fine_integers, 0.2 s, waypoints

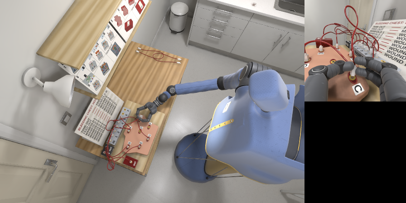R 676 38 900, 48 86 -17, 87 -48 8, 0, tips 0 -14 159, 15 6 161, -15 11 161. Base. Camera 389 439 2438, 14 -35 -93, -93 -37 0
67562,3827,89997,-17126,-10979,-15082,0,0,-1378,15906,1517,646,16080,-1517,1080,16074,0,0,0

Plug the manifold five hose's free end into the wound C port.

67553,3834,89976,-17111,-10975,-15092,0,0,-778,15606,1517,145,15779,-1517,380,15774,1,10,-1
